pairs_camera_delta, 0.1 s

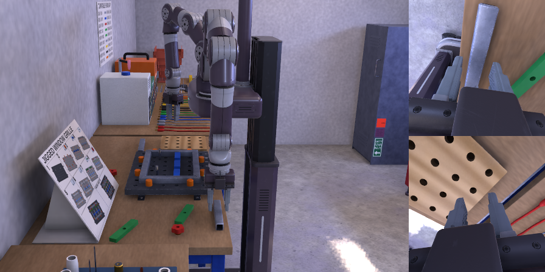R -155 -90 2226, -2 96 29, -80 -19 57, 35. L 46 229 1472, -2 96 29, -100 -1 -4, 43. Base. Camera 692, 2 -96 -29

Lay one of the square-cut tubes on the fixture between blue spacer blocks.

R: position x=+0 y=+0 z=+0 | L: position x=+0 y=+17 z=+3 rotation rx=-0.3 ry=+0.0 rz=+0.0 | base forward=+0 left=+0 turn_left=+0.0
